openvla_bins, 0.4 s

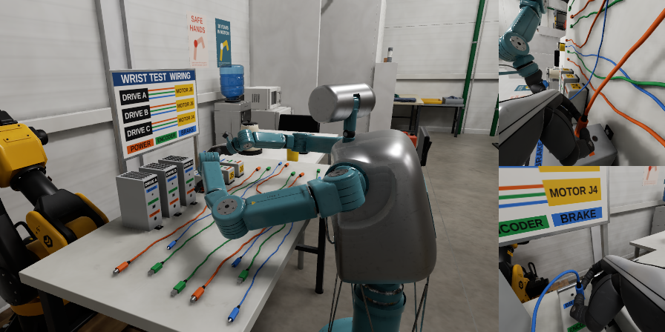R -201 -9 1423, -67 73 -13, -44 -26 86, 3, tips 17 33 107, 20 57 108, 6 46 62. L -199 94 1258, -59 65 48, -40 28 -87, 5, tips 18 -33 106, 18 -60 108, 6 -46 63. Base. Camera 530, -2 -95 -30

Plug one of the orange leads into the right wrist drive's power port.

106 132 133 129 130 122 0 128 128 128 128 128 128 128 128 128 127 146 136 121 135 113 0 128 128 128 128 128 128 128 128 128 128 128 128
